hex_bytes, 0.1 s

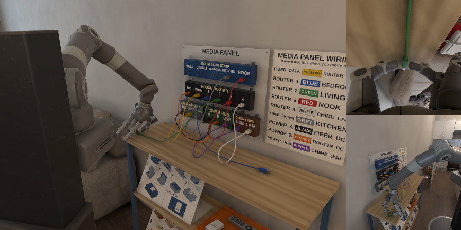R -202 566 1371, -26 94 23, -70 -1 -71, 24, tips 0 -25 158, 30 123 159, 0 22 160, -30 124 157. Base. Camera 582, -1 33 95, 100 3 0

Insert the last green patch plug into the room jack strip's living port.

7FD7EA805800800800D78800800800800800800800800800800800800800800800
